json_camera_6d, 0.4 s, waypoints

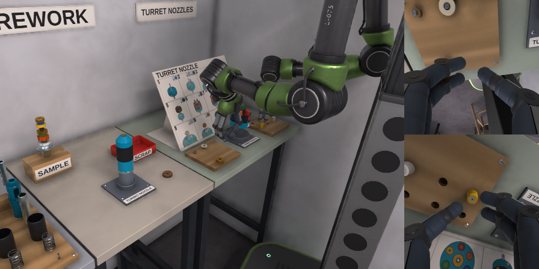R 256 -75 1351, -6 89 46, -20 44 -88, 22, tips 0 -20 146, 12 19 147, -12 19 147. L 87 2 1113, -6 89 46, 83 -21 51, 15, tips 0 16 145, 12 -16 146, -12 -16 147. Base. Camera 602, 6 -89 -46
{"right": {"position": [0.256, -0.075, 1.351], "rotation": [0.977, 0.146, -0.153, -0.203, 0.439, -0.875], "gripper": 0.022, "thumb": [0.000, -0.020, 0.146], "index": [0.012, 0.019, 0.147], "middle": [-0.012, 0.019, 0.147]}, "left": {"position": [0.087, 0.002, 1.113], "rotation": [-0.552, -0.410, 0.726, 0.832, -0.212, 0.512], "gripper": 0.015, "thumb": [0.000, 0.016, 0.145], "index": [0.012, -0.016, 0.146], "middle": [-0.012, -0.016, 0.147]}, "base": [0.000, 0.000, 0.000]}

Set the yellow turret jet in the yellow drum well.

{"right": {"position": [0.254, -0.049, 1.365], "rotation": [0.977, 0.146, -0.153, -0.203, 0.441, -0.875], "gripper": 0.021, "thumb": [0.000, -0.020, 0.146], "index": [0.012, 0.019, 0.146], "middle": [-0.012, 0.019, 0.147]}, "left": {"position": [0.087, 0.002, 1.113], "rotation": [-0.551, -0.410, 0.726, 0.832, -0.212, 0.512], "gripper": 0.015, "thumb": [0.000, 0.017, 0.145], "index": [0.012, -0.016, 0.147], "middle": [-0.012, -0.015, 0.147]}, "base": [0.000, 0.000, 0.000]}
